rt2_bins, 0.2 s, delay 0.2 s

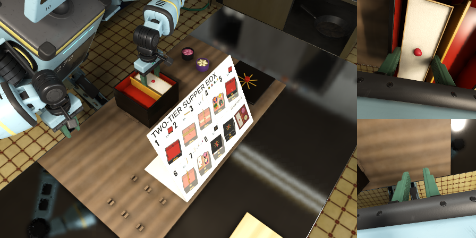R 358 -289 188, 0 1 -100, -17 -99 -1, 26. L 420 77 108, 0 0 -100, -18 -98 0, 59. Base. Camera 916 -600 1000, -28 51 -81, 88 48 0

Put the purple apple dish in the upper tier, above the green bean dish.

0 128 128 128 128 128 128 195 129 130 146 128 128 130 117 128 128 128
